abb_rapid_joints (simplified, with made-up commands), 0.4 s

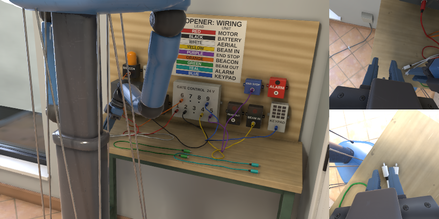R joints -45 15 80 26 -95 -88, 331 169 51, -31 31 -90, 71 70 0, 22. L joints 25 -15 139 9 -103 -21, 369 310 184, 39 0 -92, 1 -100 0, 27. Torso joints 778. Base. Camera -986 -597 699, 89 32 -34, 35 -94 3
T_ROB_R: MoveAbsJ [-44.6,15.1,79.9,26.1,-94.8,-87.9], v10, fine, tool0;
T_ROB_R: g_MoveTo 21.5;
T_ROB_L: MoveAbsJ [24.8,-15.3,139.4,9.5,-103.1,-20.6], v10, fine, tool0;
T_ROB_L: g_MoveTo 26.6;
Set_torso [778.3];
Set_base [0.0,0.0,0.0];

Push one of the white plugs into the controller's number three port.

T_ROB_R: MoveAbsJ [-44.4,16.0,74.1,26.0,-91.6,-92.5], v80, fine, tool0;
Set_base [0.2,0.0,0.0];
